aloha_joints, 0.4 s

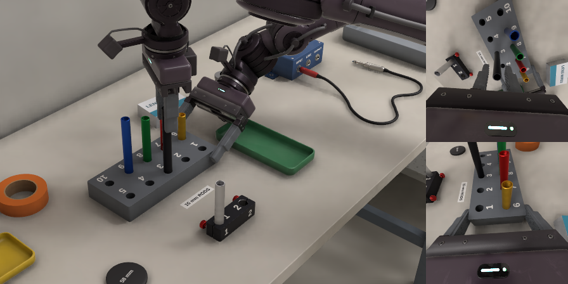R joints 73 -7 -109 40 -15 34 -112, 579 242 24, 0 85 -53, 100 0 0, 100. L joints 116 47 -125 83 -77 19 3, 546 340 139, 0 0 -100, 87 -49 0, 30. Torso joints 710. Camera -100 997 728, 53 -63 -57, -76 -65 2
[2.029, 0.814, -2.188, 1.441, -1.336, 0.337, 0.055, 0.27, 1.275, -0.131, -1.905, 0.692, -0.254, 0.589, -1.962, 0.91, 0.710]

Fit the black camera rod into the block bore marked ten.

[2.029, 0.814, -2.187, 1.442, -1.336, 0.337, 0.055, 0.00, 1.278, -0.128, -1.905, 0.697, -0.256, 0.589, -1.961, 0.82, 0.710]
